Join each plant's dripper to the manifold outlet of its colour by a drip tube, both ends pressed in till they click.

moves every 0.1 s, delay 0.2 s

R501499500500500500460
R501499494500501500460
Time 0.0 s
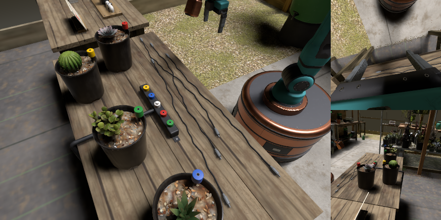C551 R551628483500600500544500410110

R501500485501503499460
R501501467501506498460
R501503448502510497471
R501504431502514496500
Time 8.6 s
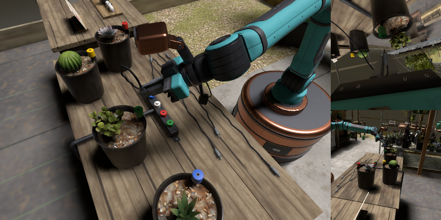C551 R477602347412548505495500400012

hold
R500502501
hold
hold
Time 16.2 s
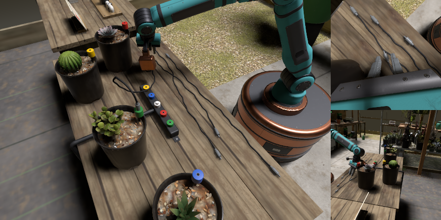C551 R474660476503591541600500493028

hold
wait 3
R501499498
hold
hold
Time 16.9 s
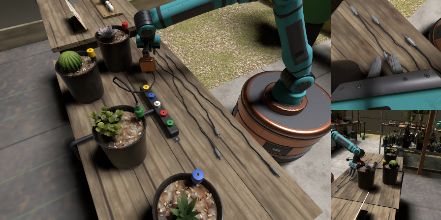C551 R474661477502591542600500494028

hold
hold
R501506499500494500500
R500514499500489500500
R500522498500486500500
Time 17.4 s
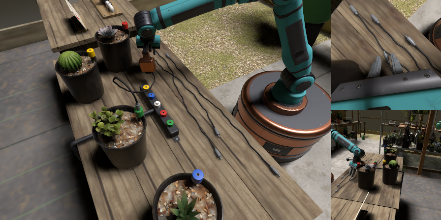C551 R474661476502591542600500494028

R500525499500487500500
R501521499
R501516499500495500500
R501508499
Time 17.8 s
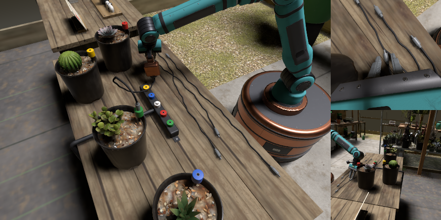C551 R474669476497591542600500508028

hold
R501504500500500500472
hold
hold
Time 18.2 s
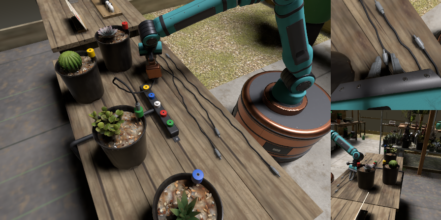C551 R474671476496591542599500511028

hold
hold
hold
hold
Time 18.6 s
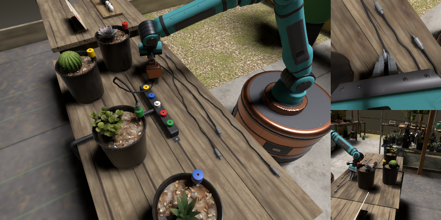C551 R474671476497590543599499511012

hold
hold
hold
R500495498498500502500
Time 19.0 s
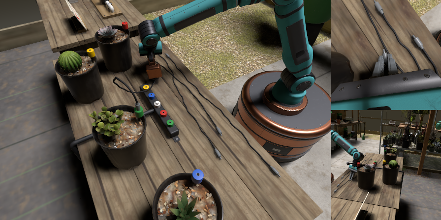C551 R474671476497590543599499510012

R501484495496501501500
R505466484490503501500
R512448471484506499500
R518441455477508499500
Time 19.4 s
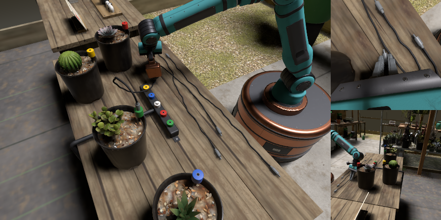C551 R474669475496591540599500510012

R522444443472510499500
R525451433469511499500
R526456427467512500500
R527462423467512501500
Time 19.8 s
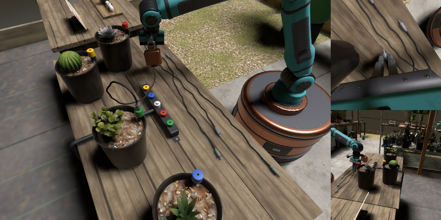C551 R479652461499599517600501501012

R527466421466512502500
R527471419466512504500
R526474417466512505500
R525479416467511506500
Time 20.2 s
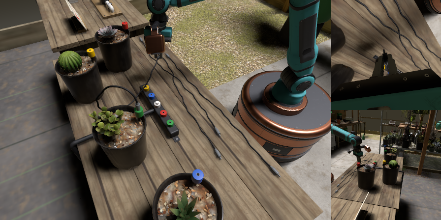C551 R487640436497598481599501487012

R524483415467511506500
R522489415468511507500
R520494415468512509500
R518502416470513510500
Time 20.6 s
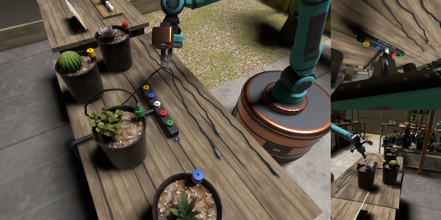C551 R494634409486585449597501475012

R515509419471514511500
R510519426475515510500
R506527435478516510500
R502535449483515508500
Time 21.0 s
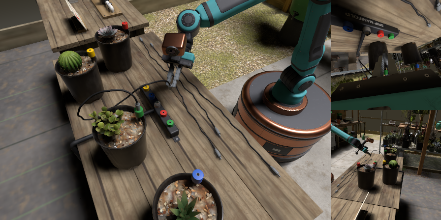C551 R499634382469561427592501461012

R500538462488513506500
R499534476493509504500
R499526486
R500516494
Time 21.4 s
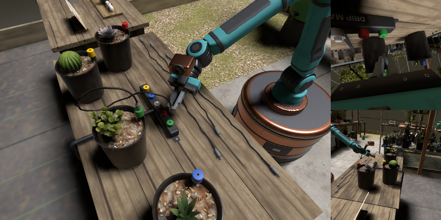C551 R499645366452544424585500447012

hold
hold
hold
hold
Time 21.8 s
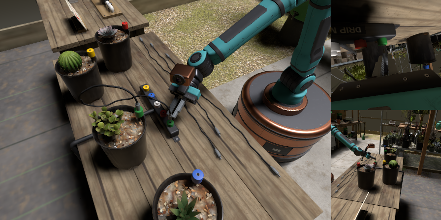C551 R498651363450542424583500444012

hold
hold
hold
R500502501
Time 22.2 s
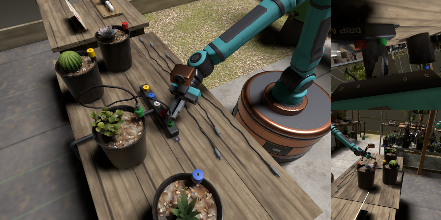C551 R498651363450542424583500445012

R500506501
R500511501
R500512500
R500509500
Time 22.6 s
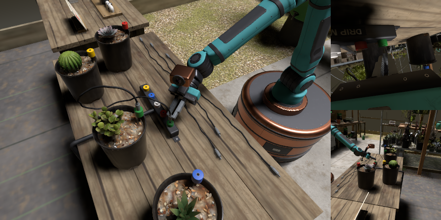C551 R498653363450542424583500445012

hold
hold
hold
hold
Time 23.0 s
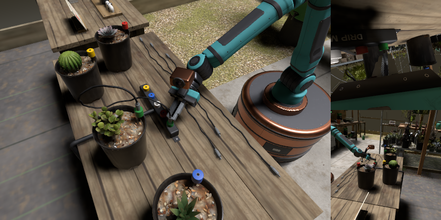C551 R498654363450541424583500445012

hold
hold
hold
R500506501502500499500
R500510500
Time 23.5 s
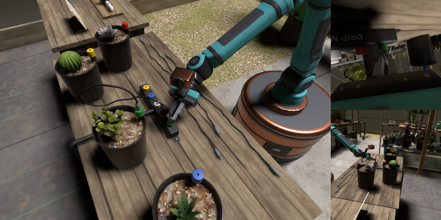C551 R498654363450541424583500445012

R500514500503501498500
R500517500504501498500
R500517500
R500518500
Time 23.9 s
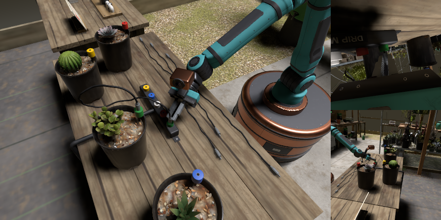C551 R498655363449541424583500445012

hold
hold
R501508500503500498500
R501503500501500499500
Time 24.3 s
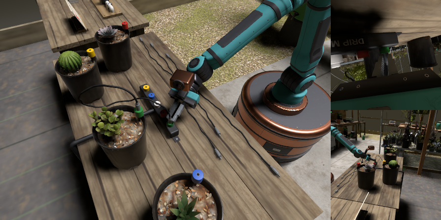C551 R498657363449541424583501444012

R501499500
R501497500500500500500
R501496500
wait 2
R501496501500500500516
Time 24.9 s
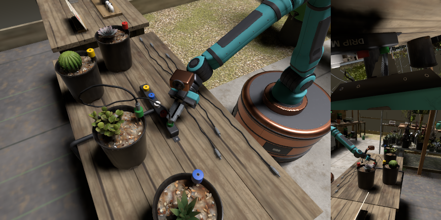C551 R498657363449541424583500444012

hold
hold
hold
R501499501
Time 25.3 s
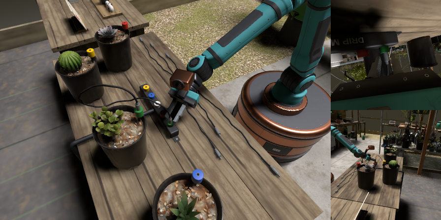C551 R498656363449541424583500444028

R505496507
R509491516501499500500
R515484533503496498500
R518477550507493496500
R516475564511489494500
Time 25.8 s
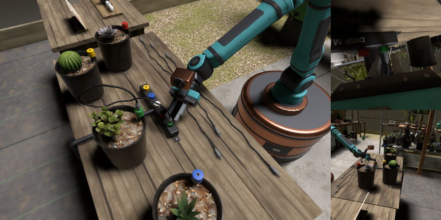C551 R499655365449541424583500444028

R512475571515486492500
R504478575519483491500
R498479578521482491500
R493481581522482492500
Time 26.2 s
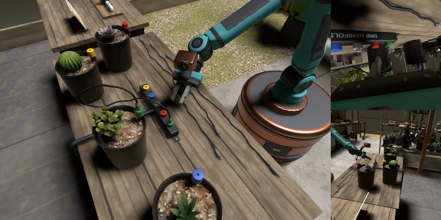C551 R504648383460551424589501453028

R488482583523482493500
R485483583523482494500
R481484584523483495500
R479487583523483496500
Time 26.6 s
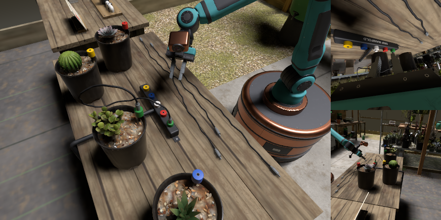C551 R503642408480570432596501472028

R476488584524484497500
R474490583524484498500
R472491583524485500500
R470494583524485501500
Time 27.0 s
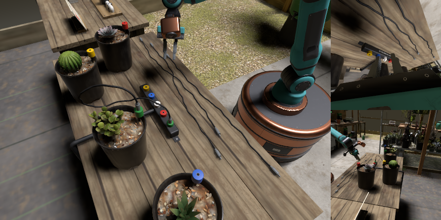C551 R496637438496588453600501493028

R468497583524486502500
R466501582524486502500
R464505582525487503500
R463509581525488504500
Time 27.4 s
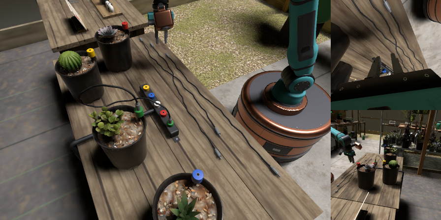C551 R488635462501596474600501508028

R461513579525489506500
R460518578524490507500
R460522576524491507500
R460529573524492507500
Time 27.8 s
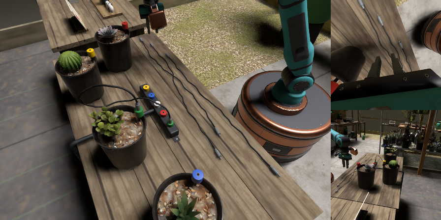C551 R475639492499600504597500523028

R462535567523493507500
R467540555520494507500
R475541541516495506500
R484535525511496504500
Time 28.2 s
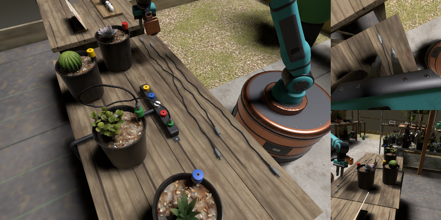C551 R464647514492596526595500530028

R492527512506498503500
R496515504
hold
R501501500
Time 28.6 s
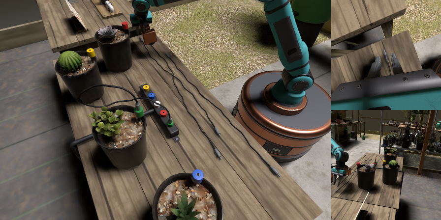C551 R457659525486591539594500534028

hold
hold
hold
R500506499500498500500
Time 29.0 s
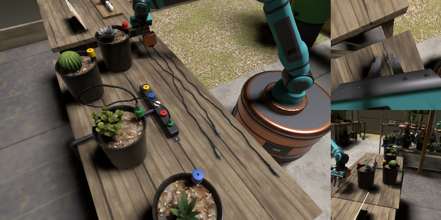C551 R457661525485591539594500534028

R499515499500496500500
R499523499500495500500
R499526499500495500500
R500522499
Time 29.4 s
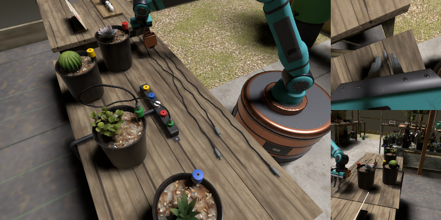C551 R456665525484591539593500538028

R501516499
R501509499
hold
hold
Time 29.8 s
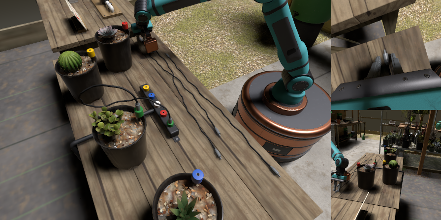C551 R456672525483591538592500540028

R501500499500500500472
hold
hold
hold
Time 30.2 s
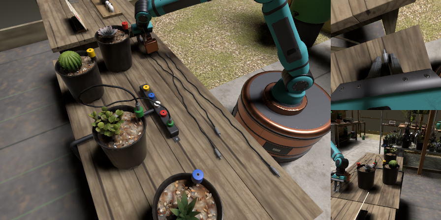C551 R456672525483591539592500540016

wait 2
R501492499499500500500
R502481497497500499500
R506460493493501497500
R510442487488502495500
R513429478484504493500
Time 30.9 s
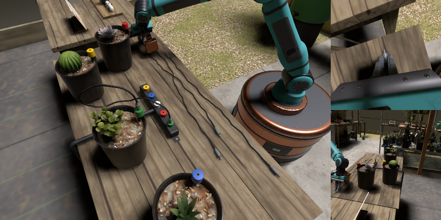C551 R456670524483591538592500540012

R514424471480506492500
R515424464477508491500
R515425460475509491500
R513427455474511491500
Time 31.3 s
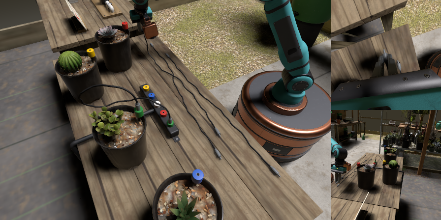C551 R459651519490597524593500537012

R509429450474513492500
R504432445473515493500
R498437441473517495500
R491442437473519496500
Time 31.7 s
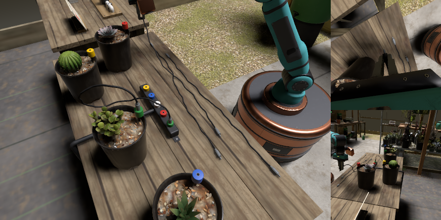C551 R463627505500600496597500525012

R485447434474521498500
R477454431475523499500
R472460429477524501500
R466467428478525502500
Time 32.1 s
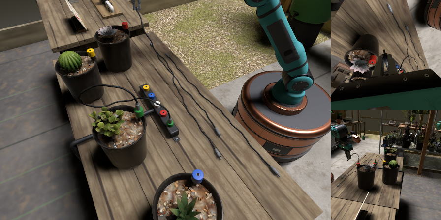C551 R460608486501595467600501505012

R462473428478526504500
R458481428478527506500
R456487429479528508500
R454495432479527510500
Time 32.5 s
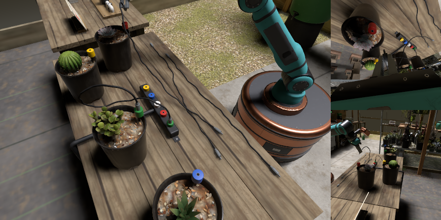C551 R449597463488584447597500478012

R454503434478527512500
R454513439478525514500
R457522445479524515500
R464531455482520514500
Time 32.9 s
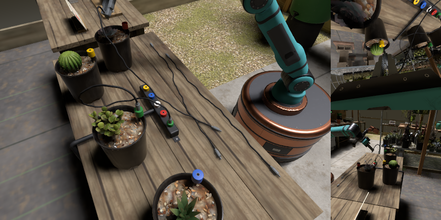C551 R434595441463568436587500450012

R472535467486516512500
R482532479491510508500
R490526489
R496515494498502502500
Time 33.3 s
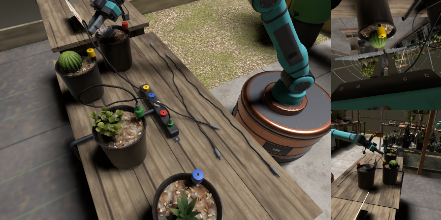C551 R421603425440547435573500432012

hold
hold
hold
hold
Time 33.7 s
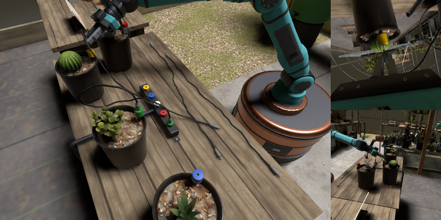C551 R418610423435541436570500429012

R502503499
R502507499
R502511499
R502512499
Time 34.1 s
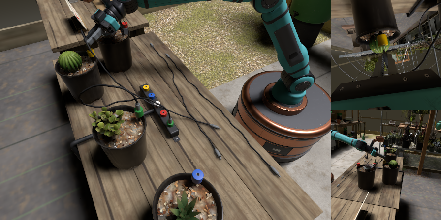C551 R418611422435541436570500429012

R502508500
hold
R501503500501500499500
hold
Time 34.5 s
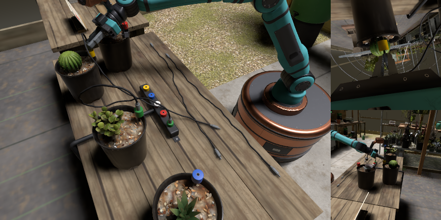C551 R418614422434540436570500428012

hold
hold
R501506499501500499500
R501509499502500498500
R501513499503500497500
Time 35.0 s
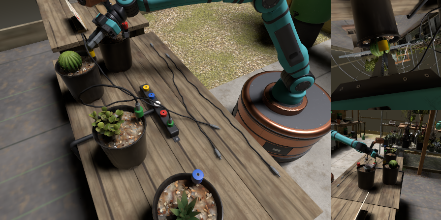C551 R418614422435541436570500428012

R501516499
R501517500
R501518500
hold
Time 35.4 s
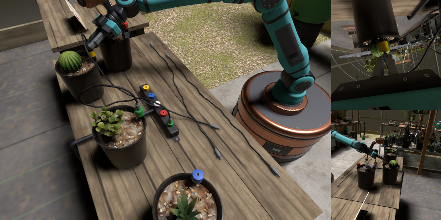C551 R418615422434542437570501428012

hold
R501509500502500498500
R501504500501500498500
R501501500500500499500
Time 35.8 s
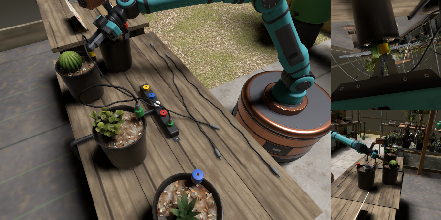C551 R419616422434541437570501428012

R501498500
R502498500500500500500
hold
R502497500
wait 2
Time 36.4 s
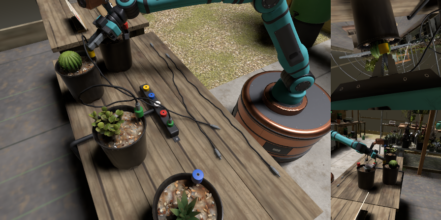C551 R418616422435541437570500428012

hold
hold
R502496500
hold
hold
R503496500500500501516
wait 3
